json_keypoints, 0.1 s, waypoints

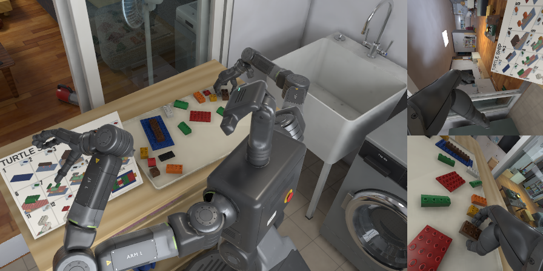R 477 -566 27, 0 0 -100, 74 67 0, 43, tips 15 18 124, 24 76 125, 6 76 126, -10 40 66, -22 39 60. L 425 369 412, 37 69 -62, -92 36 -15, 96, tips 15 12 123, 21 -106 124, 4 -106 125, -13 -107 122, -28 -104 102. Base. Camera -268 670 1201, 40 -57 -72, -80 -60 4
{"right": {"points": [477.4, -566.3, 146.5, 453.5, -587.3, 26.6, 500.4, -545.2, 26.5], "thumb": [14.9, 17.8, 123.9], "index": [23.8, 75.7, 125.1], "middle": [6.1, 76.0, 125.6], "ring": [-10.0, 40.5, 66.1], "little": [-21.5, 38.9, 59.6]}, "left": {"points": [380.4, 286.4, 487.3, 371.0, 389.8, 403.7, 478.0, 348.5, 421.1], "thumb": [15.1, 12.0, 123.1], "index": [21.1, -105.7, 124.2], "middle": [4.0, -106.2, 125.3], "ring": [-12.5, -106.9, 121.5], "little": [-28.1, -104.4, 102.2]}, "base": [0.0, 0.0, 0.000]}

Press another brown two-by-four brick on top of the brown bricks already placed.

{"right": {"points": [476.7, -566.6, 145.3, 454.2, -587.1, 25.1, 500.6, -545.3, 25.5], "thumb": [15.0, 17.8, 123.9], "index": [23.7, 75.3, 125.9], "middle": [6.1, 76.0, 125.5], "ring": [-10.0, 40.3, 65.4], "little": [-20.9, 39.0, 58.9]}, "left": {"points": [380.7, 287.4, 487.2, 371.5, 390.6, 403.3, 478.4, 349.3, 420.9]}, "base": [-0.3, 0.0, 0.001]}
